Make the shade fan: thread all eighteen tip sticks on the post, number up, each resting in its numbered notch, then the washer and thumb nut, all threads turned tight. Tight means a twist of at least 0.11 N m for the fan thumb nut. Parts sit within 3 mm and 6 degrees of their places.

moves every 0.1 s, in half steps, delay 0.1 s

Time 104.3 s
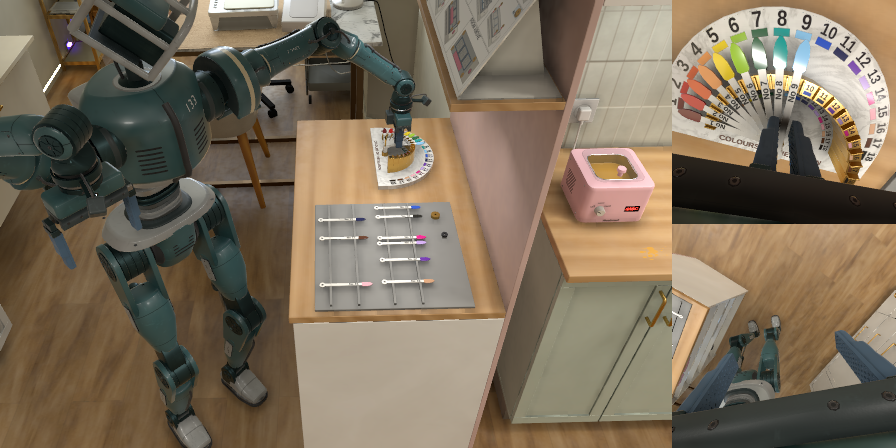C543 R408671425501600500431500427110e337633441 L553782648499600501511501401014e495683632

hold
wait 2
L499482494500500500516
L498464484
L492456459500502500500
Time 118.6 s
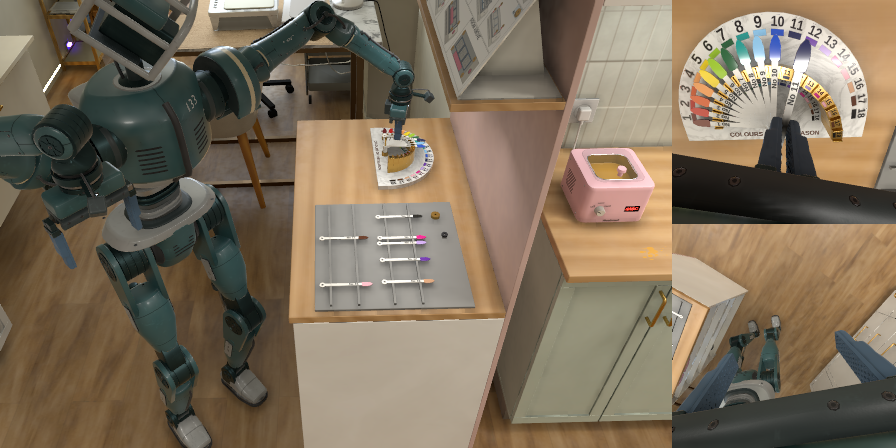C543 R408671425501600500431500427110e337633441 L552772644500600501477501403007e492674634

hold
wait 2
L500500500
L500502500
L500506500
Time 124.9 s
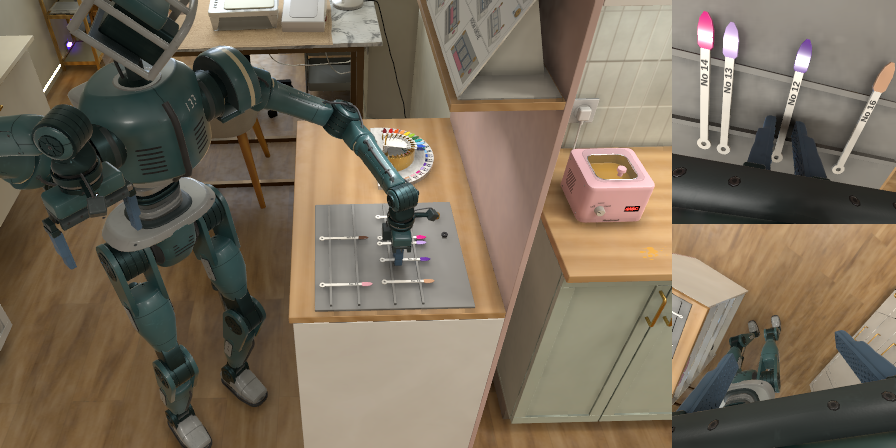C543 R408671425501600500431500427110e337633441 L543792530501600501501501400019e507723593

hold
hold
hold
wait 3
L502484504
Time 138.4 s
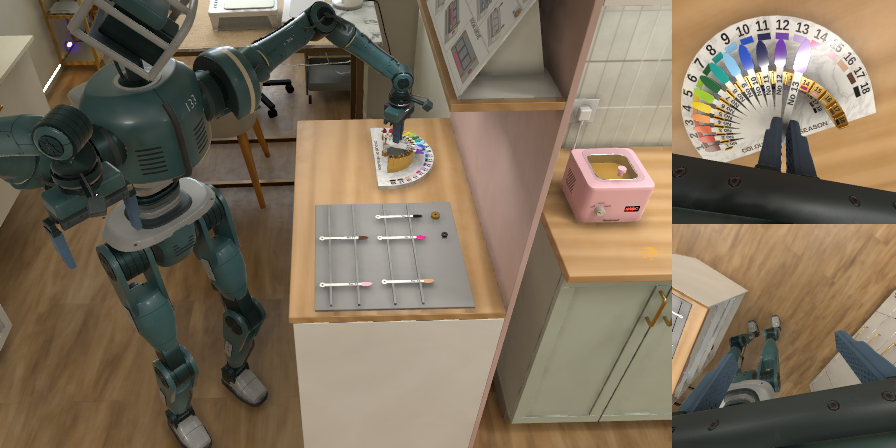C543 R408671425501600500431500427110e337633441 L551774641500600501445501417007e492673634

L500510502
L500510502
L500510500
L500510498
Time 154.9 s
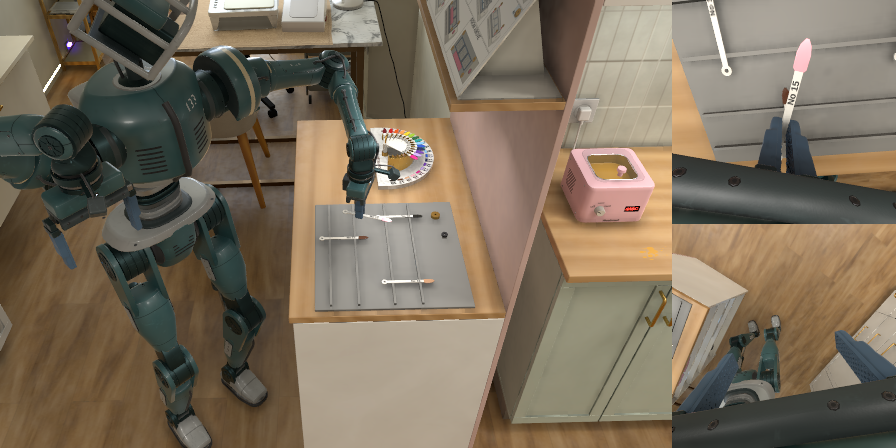C543 R408671425501600500431500427110e337633441 L520771558501600500466500406007e499696627

L538496600502520500500
L536498600502522500500
L536498600500522500500
L536500600500520500500e477432508
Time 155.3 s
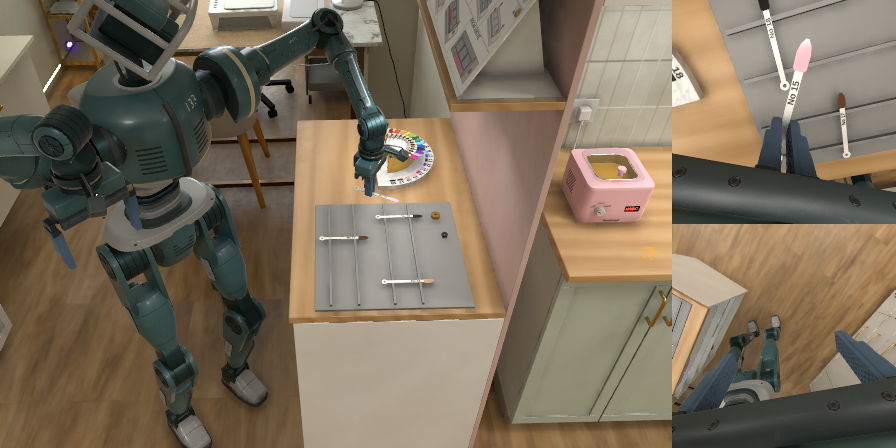C543 R408671425501600500431500427110e337633441 L528771580500600501451501413007e495671630

L536500600500520500500
L536500602500522500500
L534500600500522500500
L534502598502522498500
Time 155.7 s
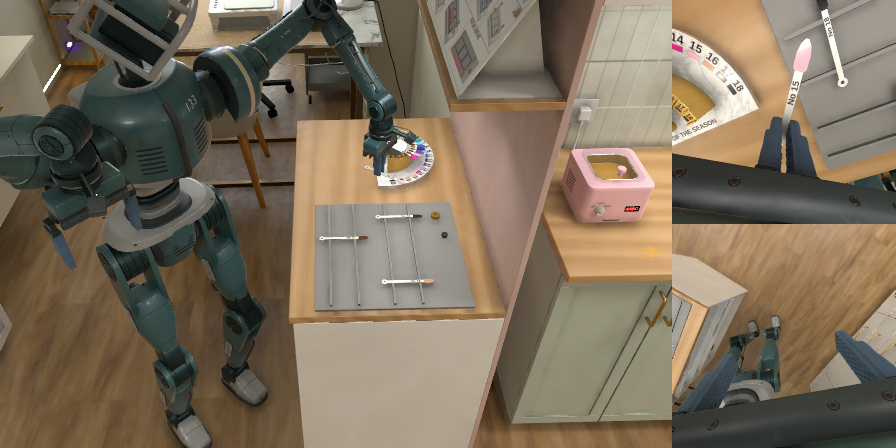C543 R408671425501600500431500427110e337633441 L536771602500600500438500421007e491663632

L536502600502522498500
L536502600500522500500
L534504598500522500500
L531506590502520500500
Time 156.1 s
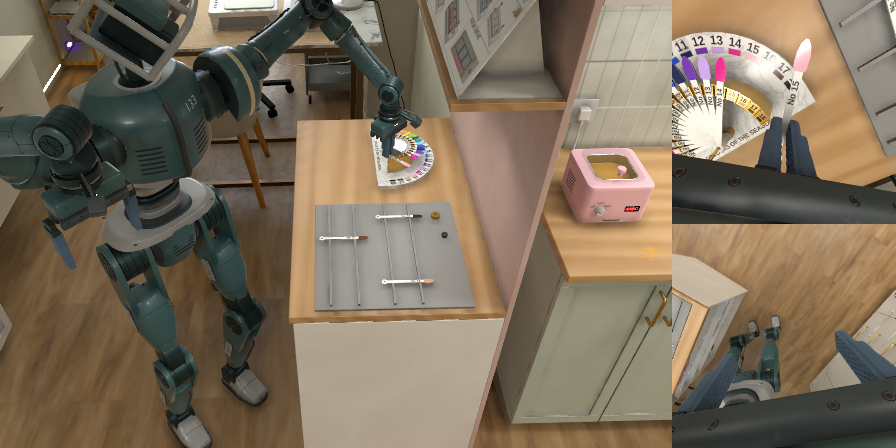C543 R408671425501600500431500427110e337633441 L543771624501600500427501432007e489665634

L528506581502518500500
L520506558500514500500
L514504538500510498500
L506504519
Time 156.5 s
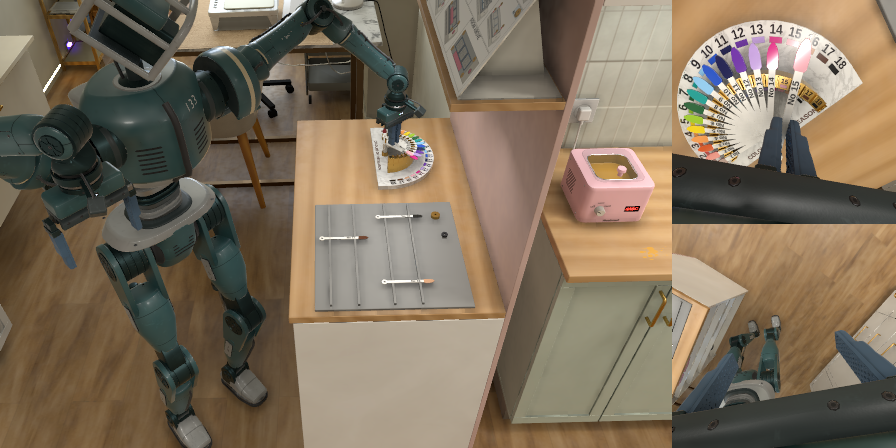C543 R408671425501600500431500427110e337633441 L548772638501600500420501440007e490669635

L503502508
hold
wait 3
L500502502
L500506502
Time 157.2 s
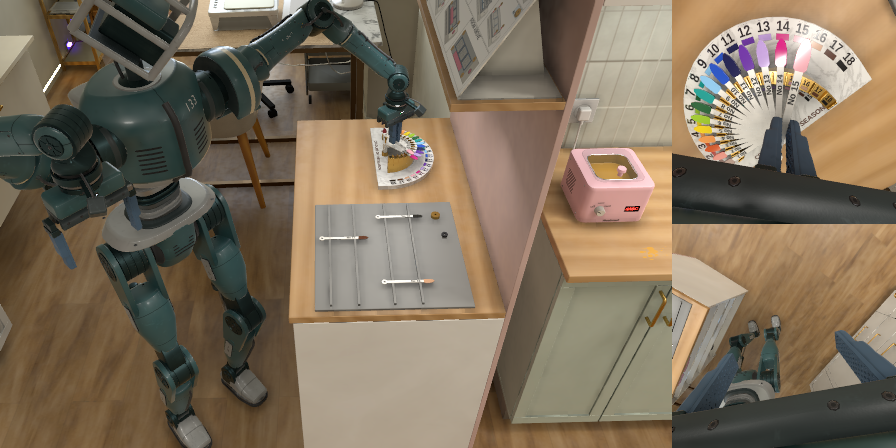C543 R408671425501600500431500427110e337633441 L548772639501600501420501440007e490670635

L500506500
L500506500
L500508500
L500510500
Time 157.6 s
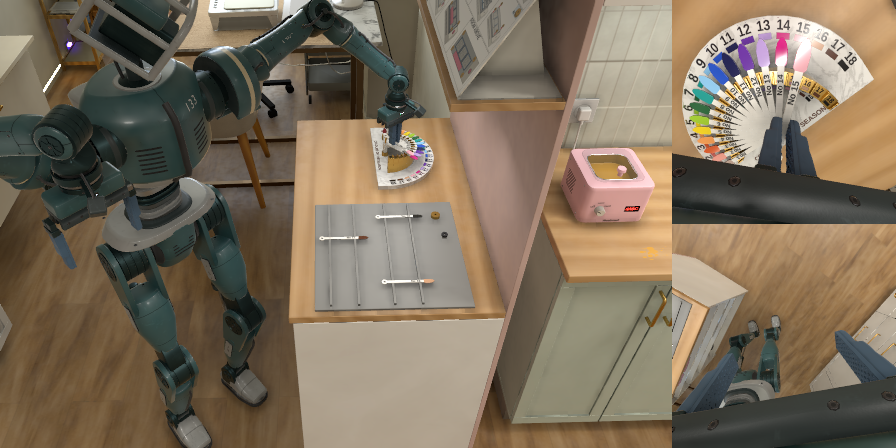C543 R408671425501600500431500427110e337633441 L548774639501600501420501440007e491671635

L500510500
L500508500
L500508500
L500510500
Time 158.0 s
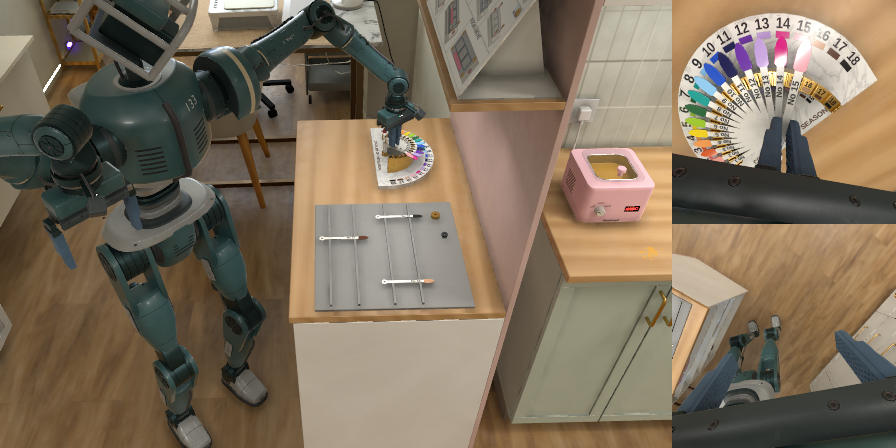C543 R408671425501600500431500427110e337633441 L548776639501600501420501440007e491672634

L500510500
L500510500
L500508500
L500506500
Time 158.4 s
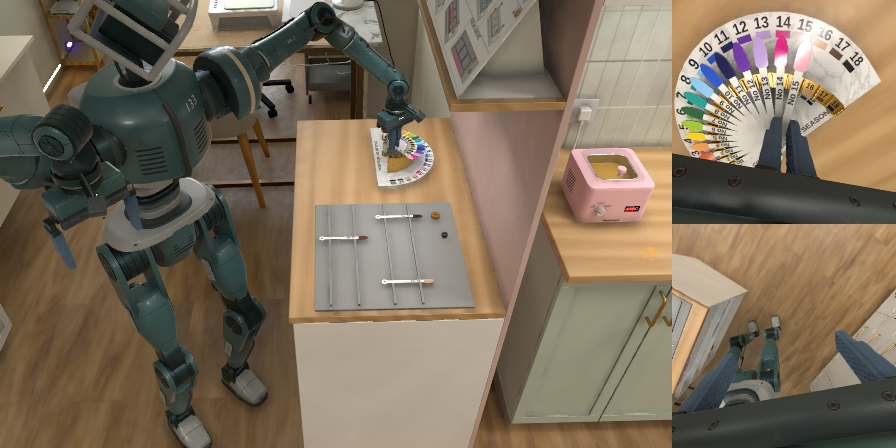C543 R408671425501600500431500427110e337633441 L548778639501600501420501440007e492674634

L500504500
L500502500500500500510
L500500500500500500507
L500500500
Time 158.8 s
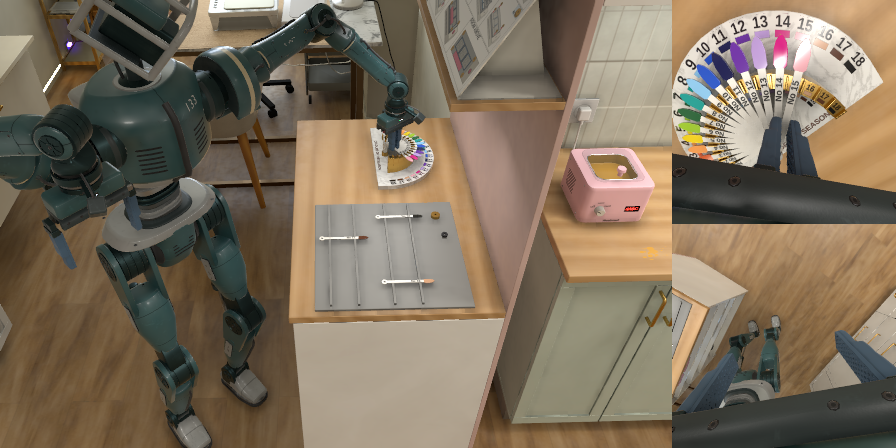C543 R408671425501600500431500427110e337633441 L548779639501600501420501440017e492674634

hold
hold
hold
L501484492500500500516
L500468480500496500500
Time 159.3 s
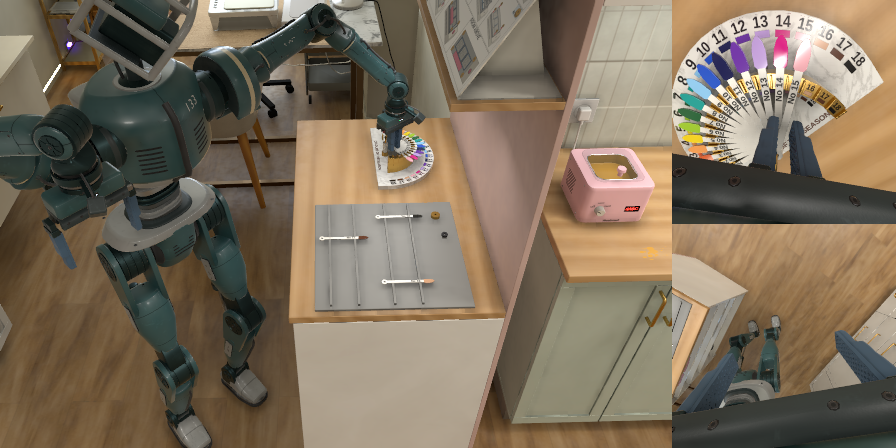C543 R409671425500600500431500427110e337633441 L548778638501600501420501441020e492673634

L497464453500490500500
L496470425500484502500
L496482405500480502500
L494494397500478500500
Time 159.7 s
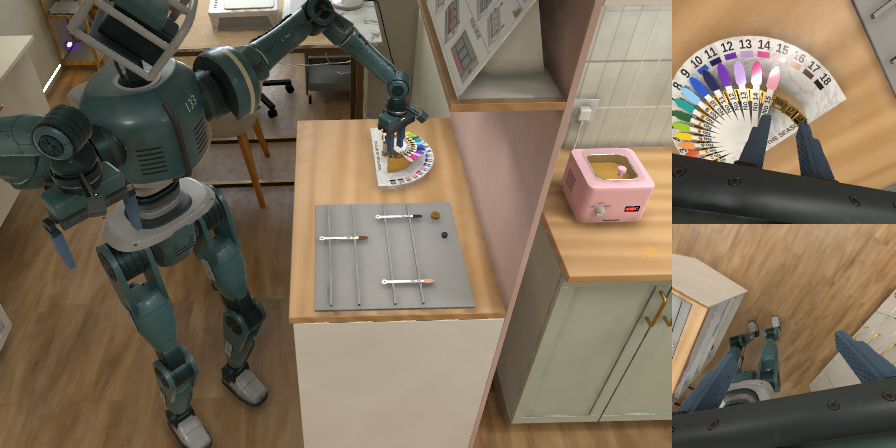C543 R408671425500600500431500427110e337633441 L548771623500600501427501432030e491669634

L495500393500476500500
L495502391500476500500
L497502391498476500500
L495500391498476500500
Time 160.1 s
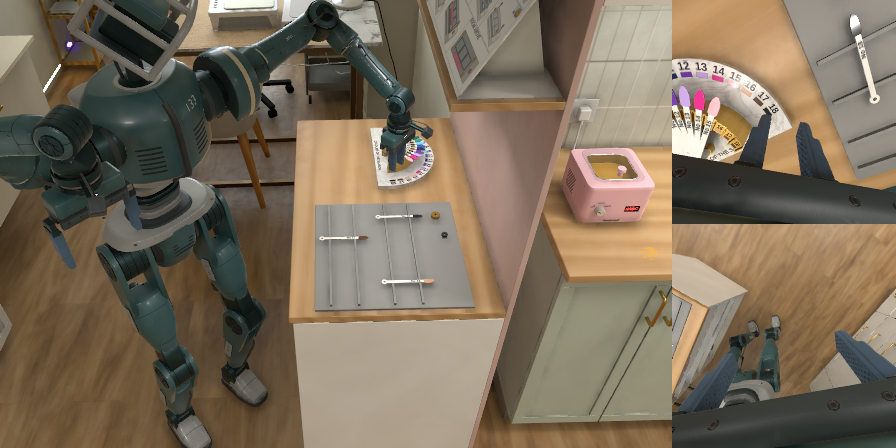C543 R408671425500600500431500427110e337633441 L547771599501600501440501420030e494674632

L495500391500476500500
L495500391500476500500
L495500391498476500500
L495500391498476500500
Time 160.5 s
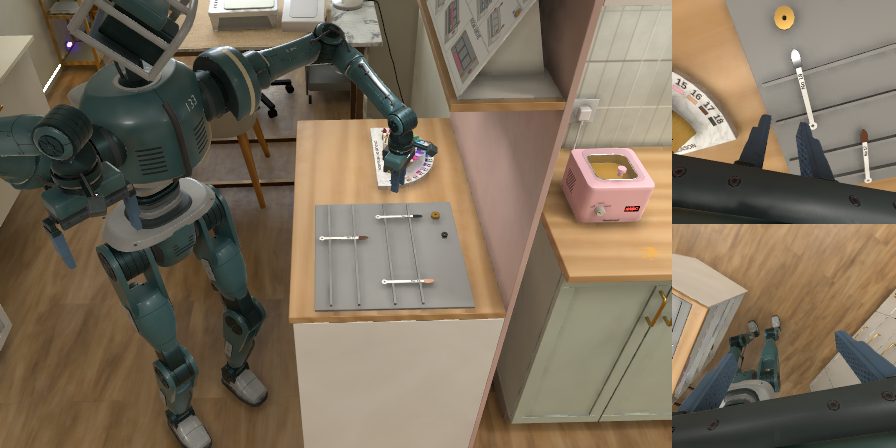C543 R408671425500600500431500427110e337633441 L546771575501600501455501411030e499690628

L495500391500476500500
L495502391500478500500
L495504391500478500500
L495508391500476500500
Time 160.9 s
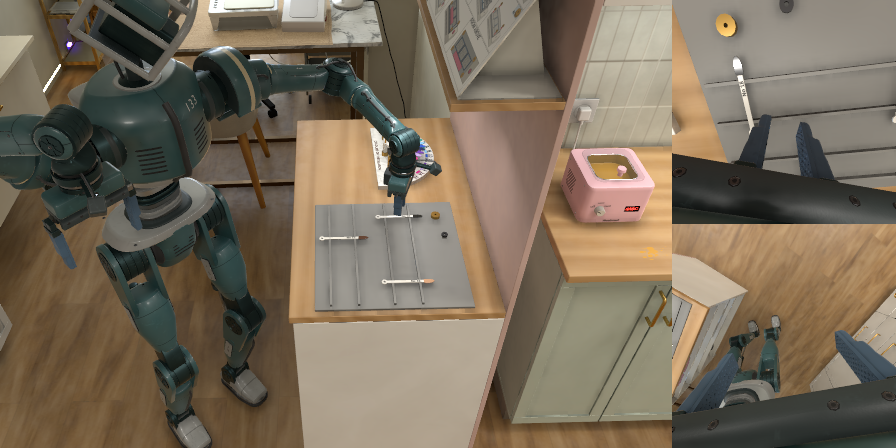C543 R408671425500600500431500427110e337633441 L545772551501600501471501404030e505709614

L495512391500476500500
L495516393500478500500
L495522393498478500500
L496528399498478500500
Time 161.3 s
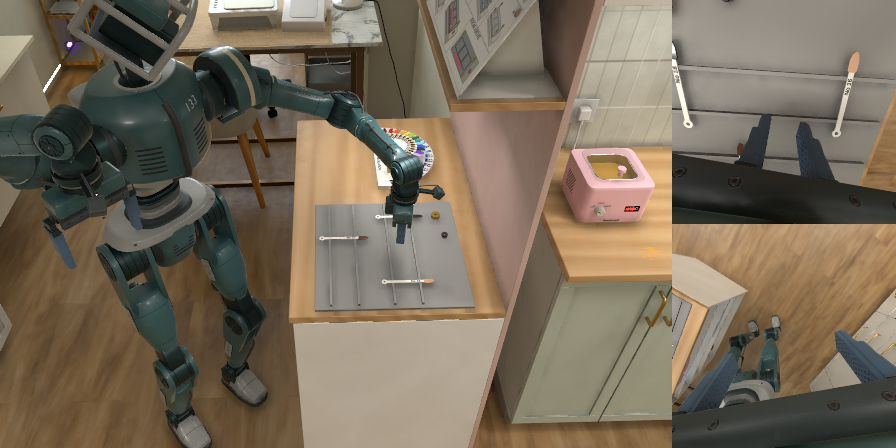C543 R408671425500600500431500427110e337633441 L544775527500600501489501401030e508720593

L495538409500482498500
L496542425500486498500
L497540453498490500500
L500534478498494500500
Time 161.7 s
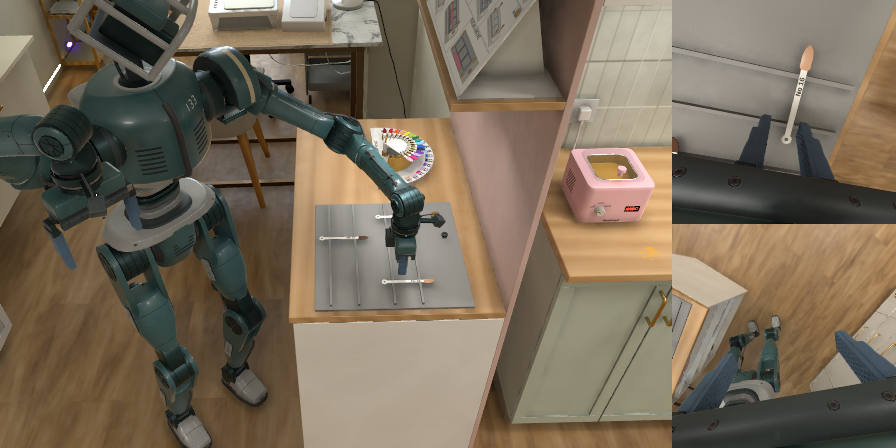C543 R408671425500600500431500427110e337633441 L544784511501600501501501400030e507726576

L501520492
hold
hold
hold
L500508502500500500490
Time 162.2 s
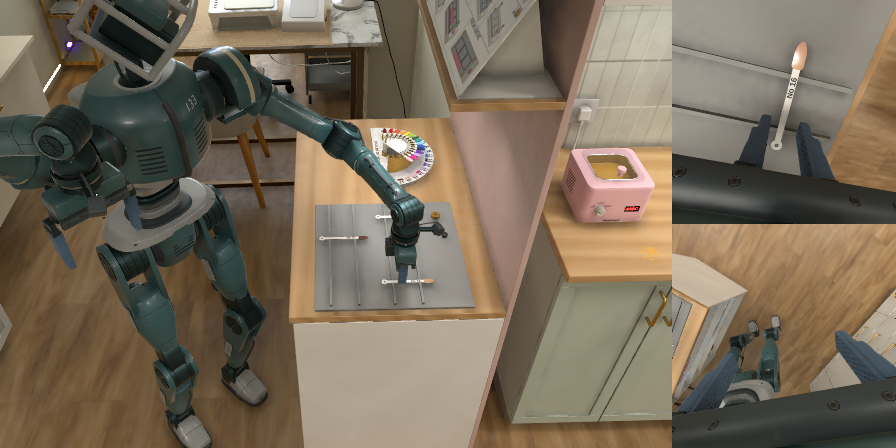C543 R408671425501600500431500427110e337633441 L544786510501600500502500400030e506727575

L500516500
L498520500
L498520500
L500516500
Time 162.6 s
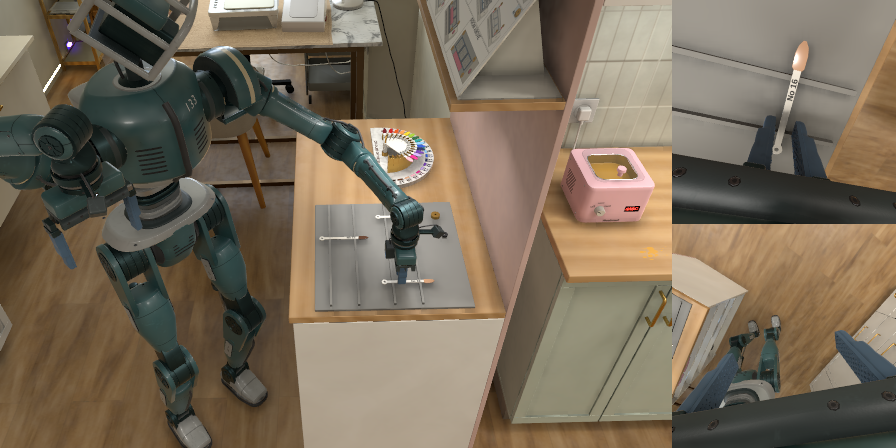C543 R408671425501600500431500427110e337633441 L544790510501600500502500400020e506728575

L502512500
L500508500
hold
hold
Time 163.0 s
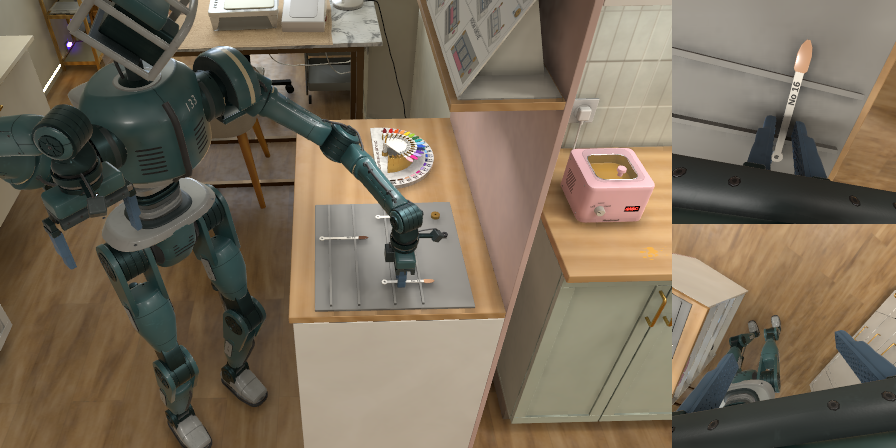C543 R408671425501600500431500427110e337633441 L544792510501600500502500400020e505728574

L500500500500502500480
hold
hold
hold
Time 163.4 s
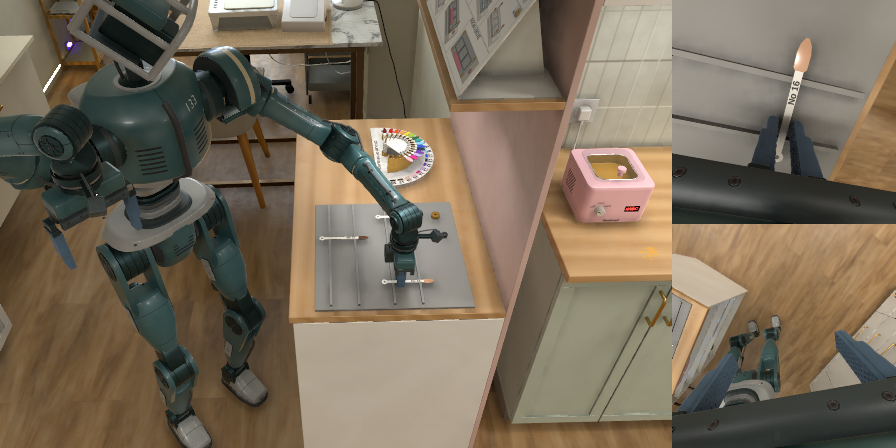C543 R408671425501600500431500427110e337633441 L543792510501600500501500400008e505728574

hold
hold
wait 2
L502482504
L501464514500502500500
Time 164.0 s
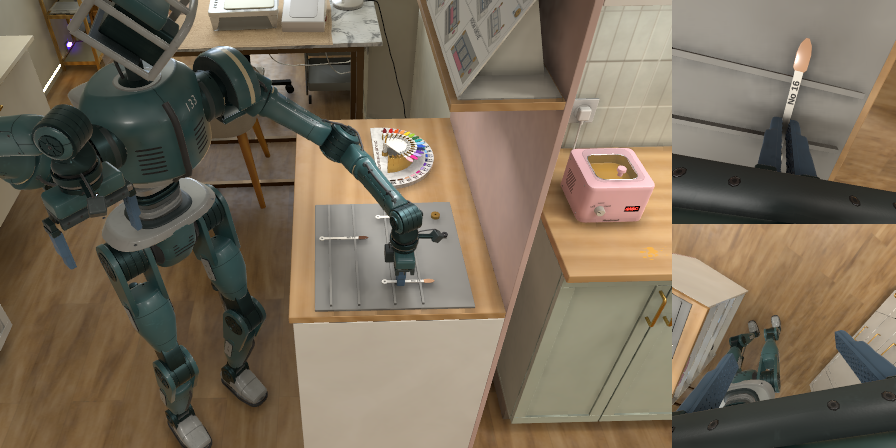C543 R408671425500600500431500427110e337633441 L544791511501600500501500400007e505728575

L502452536500510500500
L502446561500516500500
L504448583500520500500e511464586
L502458595500524502500
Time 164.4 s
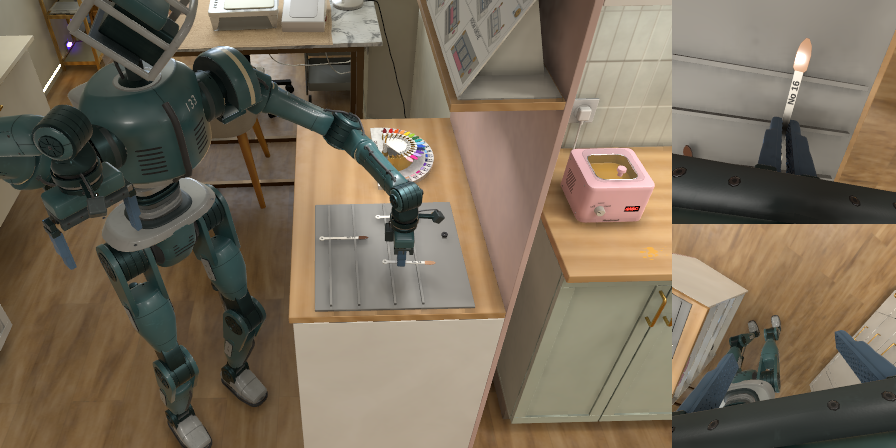C543 R408671425501600500431500427110e337633441 L544780523502600500490500401007e508723589

L502466601500526502500
L504472603502526502500
L503478605502526502500
L503484605500526500500
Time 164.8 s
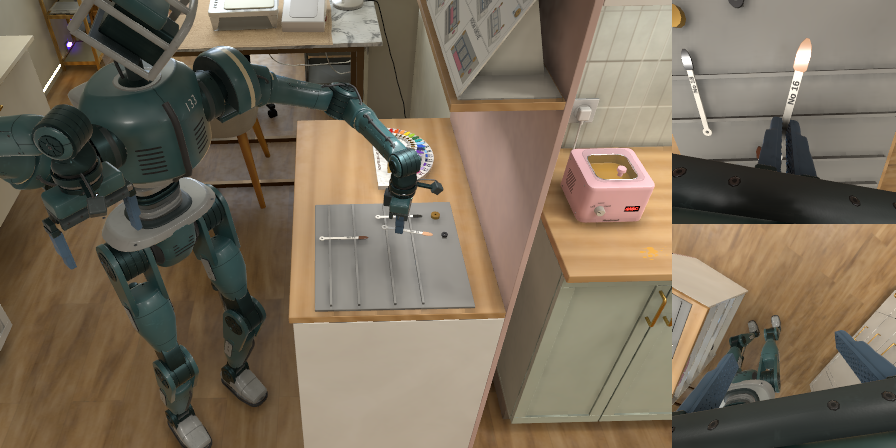C543 R408671425501600500431500427110e337633441 L544773546501600500470500405007e506712609

L503488605500526500500
L505490605500526500500
L505494607500526500500
L503496607500526500500
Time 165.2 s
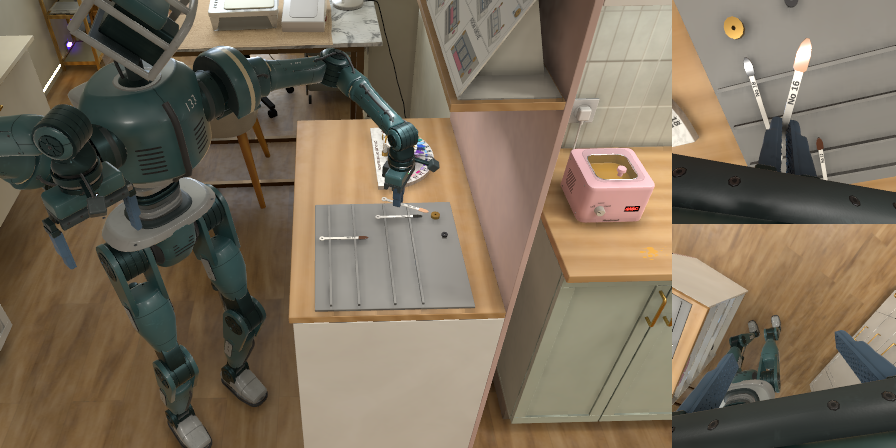C543 R408671425501600500431500427110e337633441 L545771569501600500452500413007e500695626

L503498607502526502500
L505500607502528502500
L505500609500528500500
L503500607500528500500
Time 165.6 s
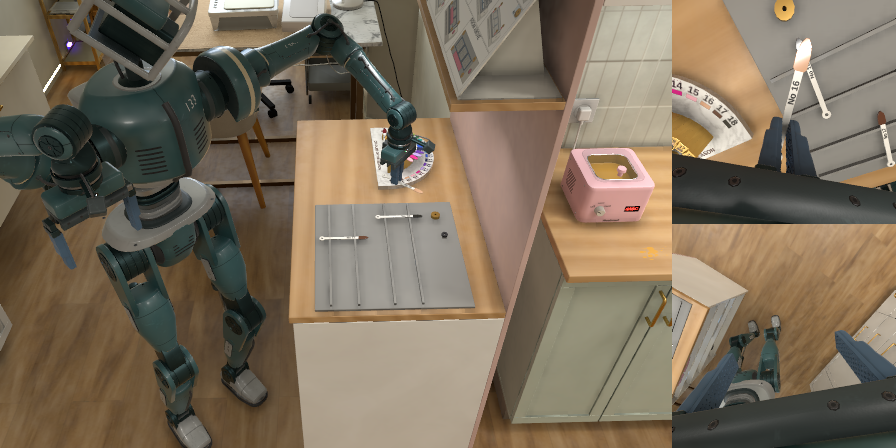C543 R408671425501600500431500427110e337633441 L546771592500600500435500424007e496676631

L503500607500528500500e479452510
L503502607500528500500e481470510
L503504607500526500500
L503504605502526500500
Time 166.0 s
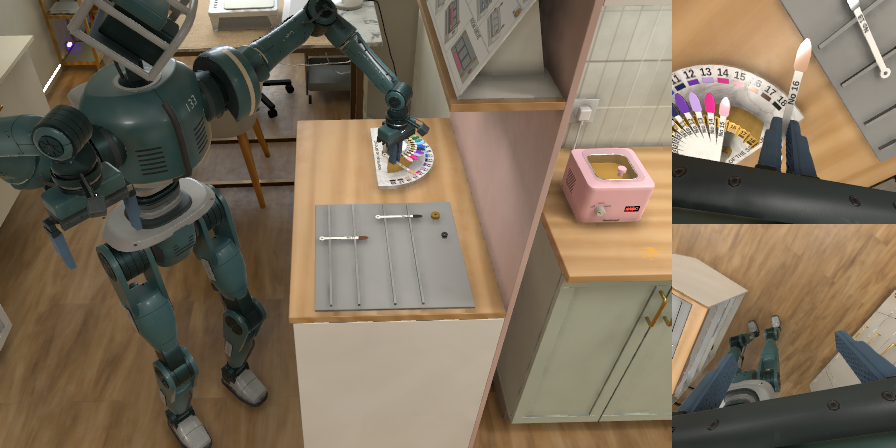C543 R408671425501600500431500427110e337633441 L546771616500600500421500439007e491668633

L504504597502526500500
L503506587500524500500
L502506562500518500500
L500506540502512500500
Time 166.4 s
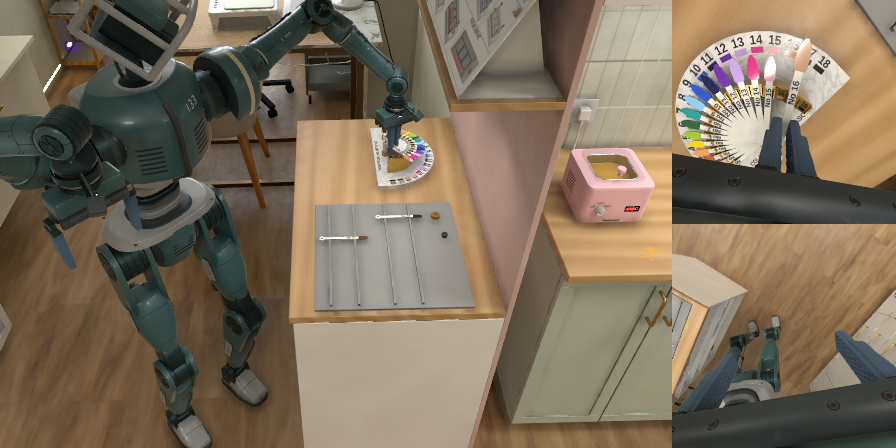C543 R408671425501600500431500427110e337633441 L547772635500600500412500453007e490668635

L500504520
L499502508500502500500
L500502502
hold
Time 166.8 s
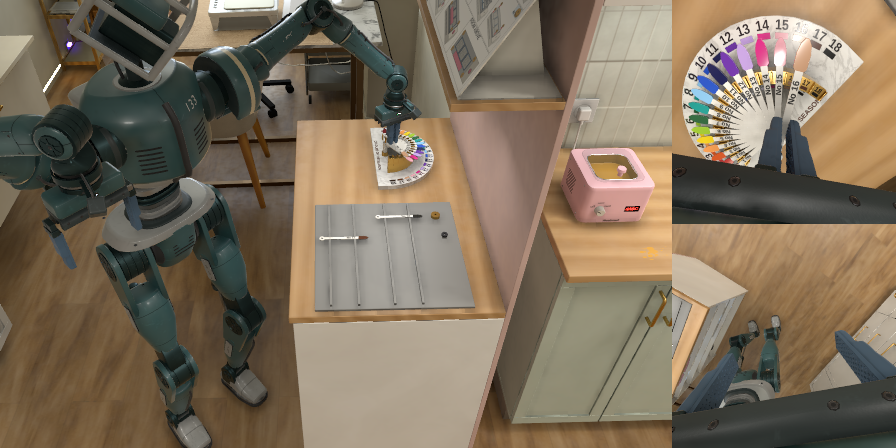C543 R408671425501600500431500427110e337633441 L547772638500600501410500455007e490669635

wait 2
L500500500
L500502500
L500504502
L500506502
L502506500
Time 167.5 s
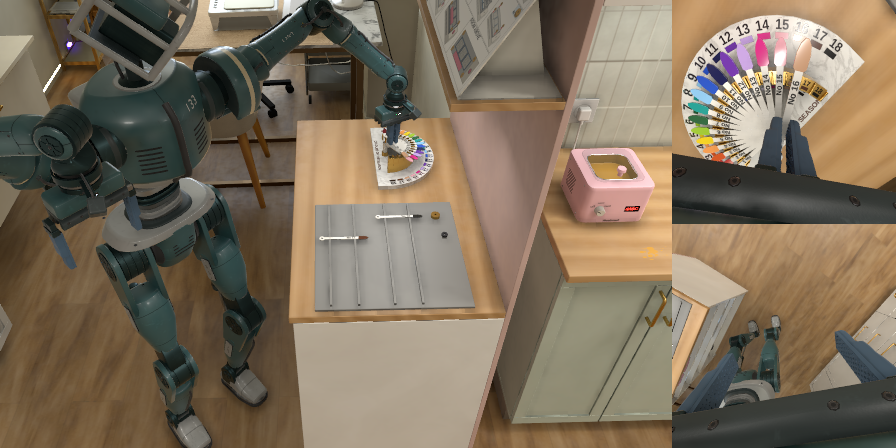C543 R408671425501600500431500427110e337633441 L547773638500600501411500455007e490670635

L502508500
L500510500
L498512500
L500512500
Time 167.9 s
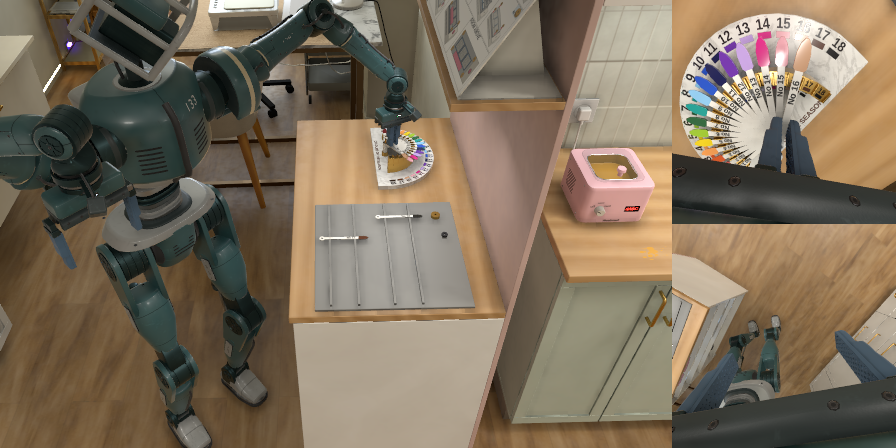C543 R408671425501600500431500427110e337633441 L547775638500600501411500455007e491671634

L500512500
L500510500
L500508500
L500506500
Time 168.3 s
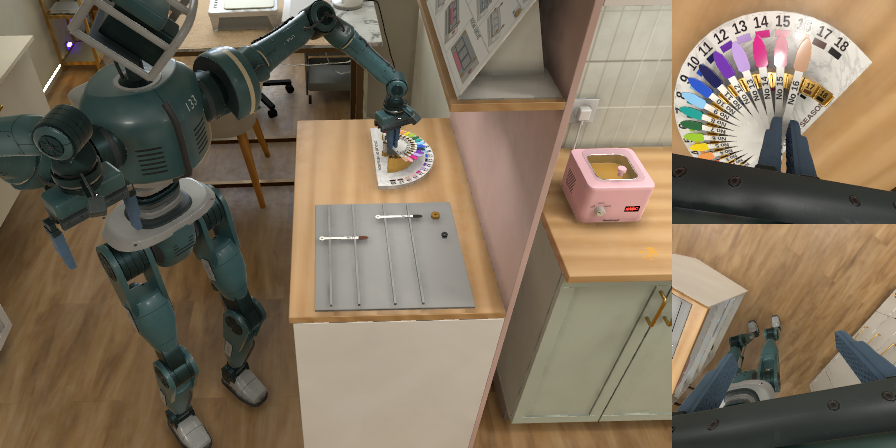C543 R408671425501600500431500427110e337633441 L547777638500600501411500455007e491673634

L500504500
L500502500500500500510
L500502500500500500507
hold
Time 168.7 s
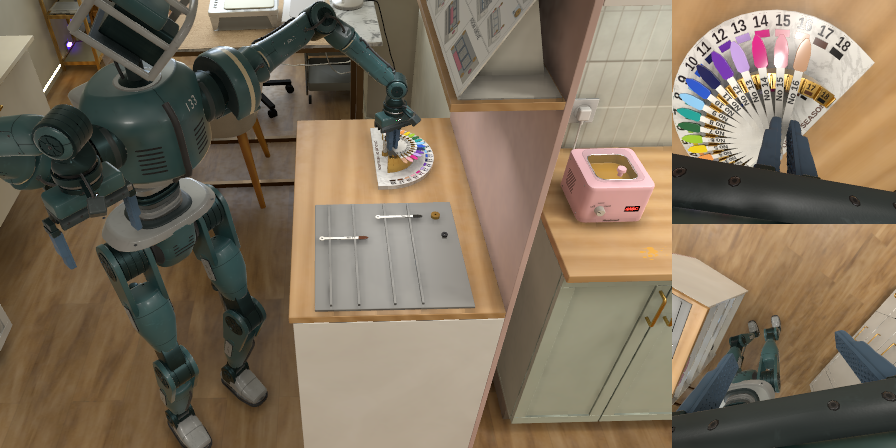C543 R408671425501600500431500427110e337633441 L547778638500600501411500455017e492673634

hold
hold
hold
L495486491500498500516
L490474479500494500500
